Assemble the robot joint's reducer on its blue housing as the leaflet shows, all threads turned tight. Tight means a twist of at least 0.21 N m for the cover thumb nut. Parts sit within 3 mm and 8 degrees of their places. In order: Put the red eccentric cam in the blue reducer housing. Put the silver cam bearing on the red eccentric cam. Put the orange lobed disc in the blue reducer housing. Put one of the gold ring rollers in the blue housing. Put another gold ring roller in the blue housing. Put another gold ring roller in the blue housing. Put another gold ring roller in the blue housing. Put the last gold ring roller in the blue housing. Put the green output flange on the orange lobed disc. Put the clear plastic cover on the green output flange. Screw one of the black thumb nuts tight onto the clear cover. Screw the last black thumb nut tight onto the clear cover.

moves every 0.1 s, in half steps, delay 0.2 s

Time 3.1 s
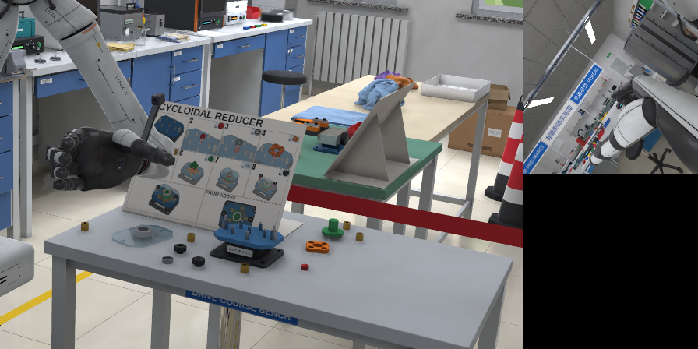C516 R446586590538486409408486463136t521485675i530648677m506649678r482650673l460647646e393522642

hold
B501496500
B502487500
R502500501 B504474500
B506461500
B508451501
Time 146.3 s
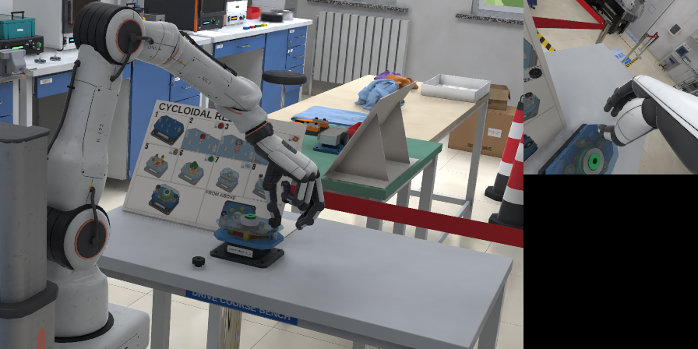C516 R526648711499600500599501485030t526542676i534593678m509592678r486557590l469557579e434544635

R509498482t493501500l501500502
R505498481t495498501r500500502l501500502
R503500482t497495501l500500502
R498500485t498494501l500499502
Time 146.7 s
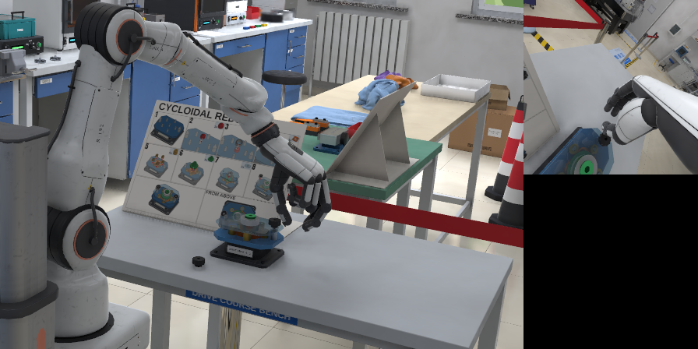C516 R529648708499600500599501485024t520548675i533593678m509593678r486558593l470557582e435544635

R496498486t499493501
R492498485t500492502
R487500486t501492502l501500501
R485500487t501491502
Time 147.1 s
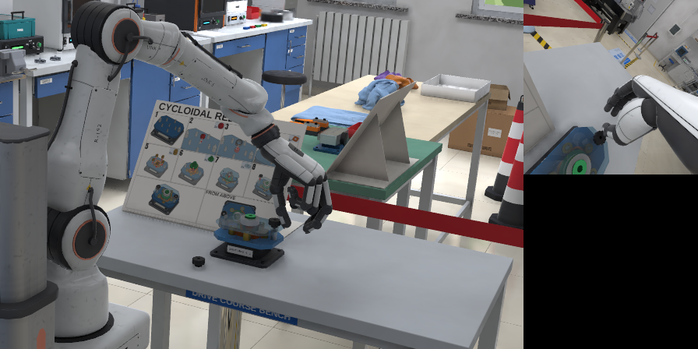C516 R529648705500600500599500485027t519545675i533593678m509593678r486557594l469556584e434544633

R482502491t501490502
R480502496t502489502
R479502500t502488502
R480500505t504489502
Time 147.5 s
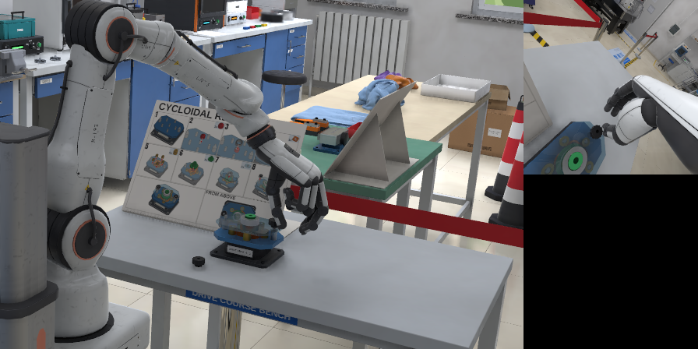C516 R526648703500600500599500485028t519544676i533593678m509593678r486558594l470556585e431543630

R483500510t505493501
R486498513t506497501
R488498513t507500500
R491498516t507502500
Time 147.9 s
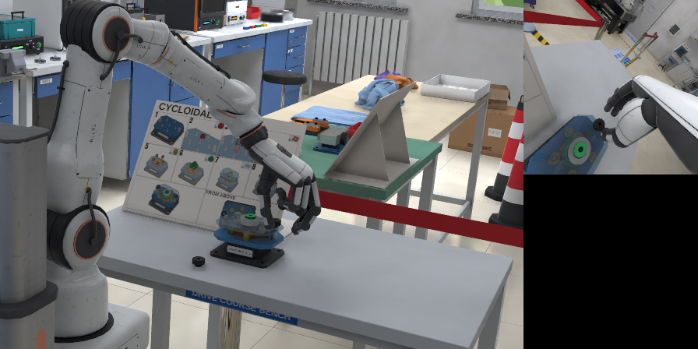C516 R522648703500600500599500485039t518533677i533593678m509593678r486558594l470556585e430543629

R495498517t506504500
R499498518t505506499
R503498518t504508499
R508498517t504509499
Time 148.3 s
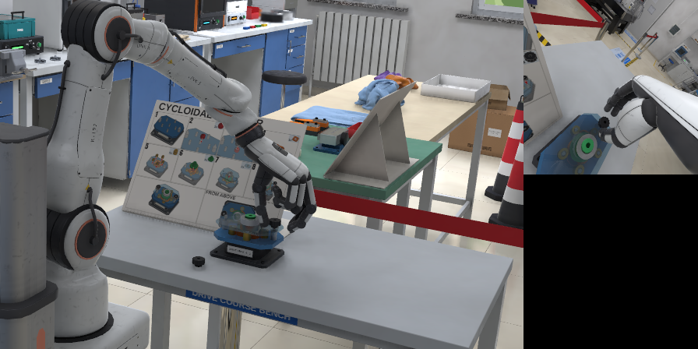C516 R520648707500600500599500485040t522531678i533593678m509593678r486558594l470556585e430543630

R513498514t503510499
R516498511t502512498
R516498509t500513498
R520498504t499514497
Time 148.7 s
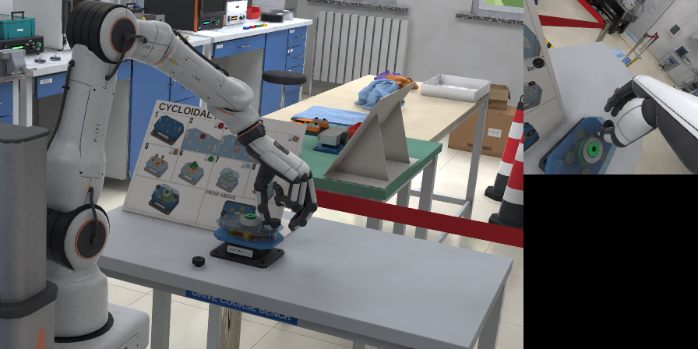C516 R521649710499600500599501485040t525532678i533593678m509593678r486558594l470556585e432543633

R521498500t497514497
R520496495t495512497
R517496490t493508498
R514498487t493502499
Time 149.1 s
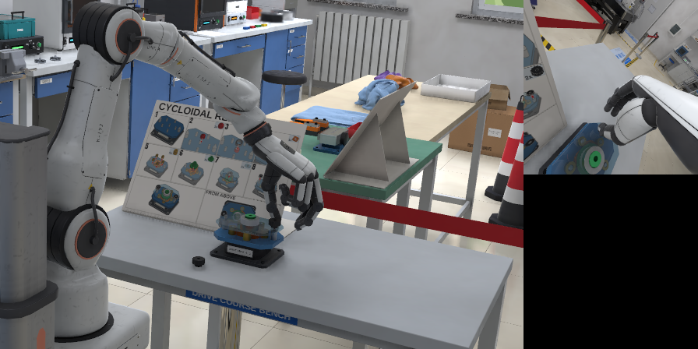C516 R524649711499600500599501485031t528541676i533593678m509593678r486558594l470556585e434544635

R513500485t492500500
R509498484t493497501
R505498483t495495501
R503500482t497493502
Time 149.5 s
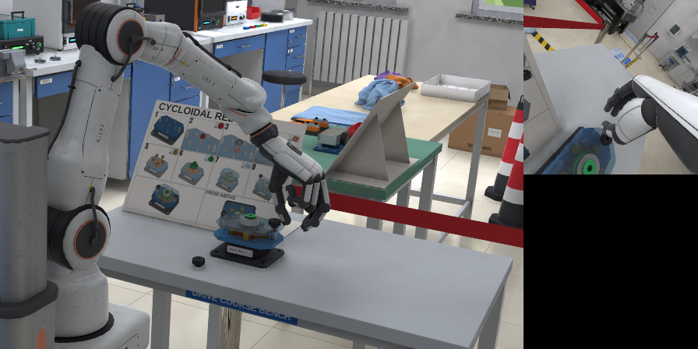C516 R528648710499600500599501485023t523548674i533593678m509593678r486558594l470556585e435544635

R499500483t497492502
R494500484t499492502
R490500485t499491501
R487500486t500491501
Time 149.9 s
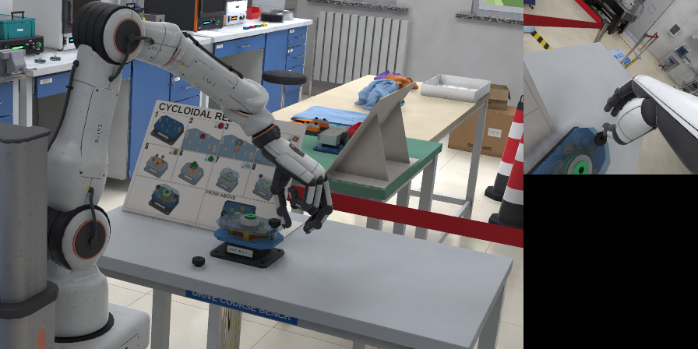C516 R529648706499600500599501485026t519545676i533593678m509593678r486558594l470556585e434544633

R484500489t500489501
R481500493t501489502
R480500496t502489502
R480500503t503489502
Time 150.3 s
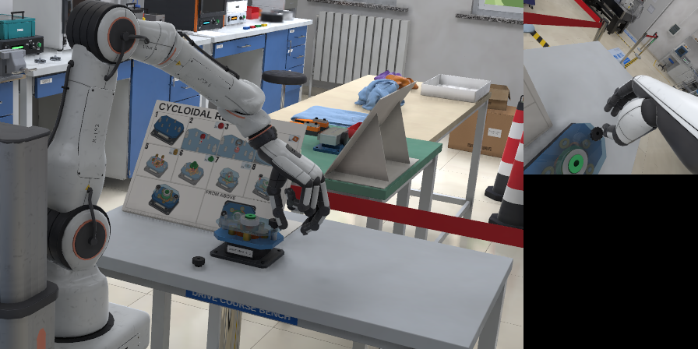C516 R527648703500600500599500485029t518543675i533593678m509593678r486558594l470556585e432543631

R480500505t504491502
R483500508t506494501
R486498513t507498501
R490498514t506502500
